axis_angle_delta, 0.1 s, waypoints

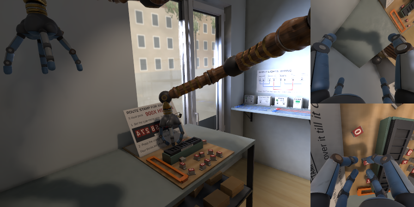R 737 -243 59, -16 0 -99, -74 66 12, 42, tips 0 -31 179, 31 0 179, 0 31 179, -31 0 179. L 763 340 535, 0 0 -100, 0 -100 0, 195, tips 0 110 179, 110 0 179, 0 -110 179, -110 0 179. Base. Camera 43 412 483, 78 -60 -18, -62 -78 -8

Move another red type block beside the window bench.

right position: 0.0 0.0 -2.2; rotation: 0.09 -0.66 -0.74 0.9; gripper: 4.2; index: 0.0 0.0 0.0; middle: 0.0 -0.1 0.0; ring: 0.0 0.0 0.0
left position: 0.0 0.0 0.0; rotation: -0.81 -0.59 0.03 0.1
base: 0.0 0.0 0.0
